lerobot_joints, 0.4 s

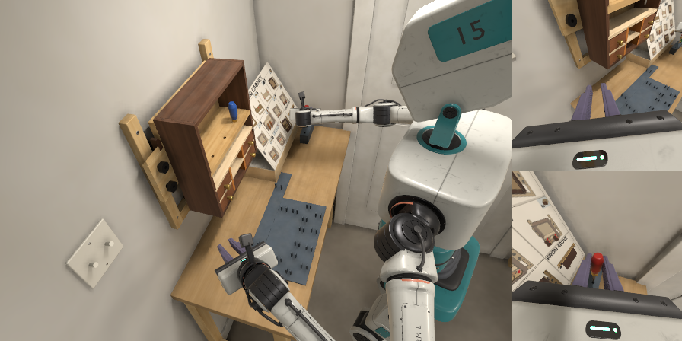R joints 58 24 -62 59 -4 -90 94, 677 -421 137, 41 -78 -47, -89 -46 0, 25. L joints 107 120 -98 130 100 -44 -15, 416 408 309, 79 -30 -53, -36 -93 0, 22. Torso joints 396. Base. Camera 13 678 1040, 49 -51 -70, -79 -60 -11
{"right_j1.pos": 58.0, "right_j2.pos": 23.8, "right_j3.pos": -61.6, "right_j4.pos": 59.2, "right_j5.pos": -3.7, "right_j6.pos": -89.6, "right_j7.pos": 93.8, "right_grip.pos": 20, "left_j1.pos": 107.3, "left_j2.pos": 120.3, "left_j3.pos": -98.0, "left_j4.pos": 130.3, "left_j5.pos": 100.5, "left_j6.pos": -44.0, "left_j7.pos": -14.9, "left_grip.pos": 17, "t1.pos": 395.7, "forward.pos": 0.0, "left.pos": 0.0, "turn_left.pos": 0.0}

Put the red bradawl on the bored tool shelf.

{"right_j1.pos": 59.1, "right_j2.pos": 28.6, "right_j3.pos": -60.7, "right_j4.pos": 76.3, "right_j5.pos": 2.0, "right_j6.pos": -95.9, "right_j7.pos": 87.9, "right_grip.pos": 0, "left_j1.pos": 107.2, "left_j2.pos": 120.3, "left_j3.pos": -98.0, "left_j4.pos": 130.3, "left_j5.pos": 100.5, "left_j6.pos": -43.9, "left_j7.pos": -15.0, "left_grip.pos": 17, "t1.pos": 396.0, "forward.pos": 0.1, "left.pos": 0.0, "turn_left.pos": 0.0}
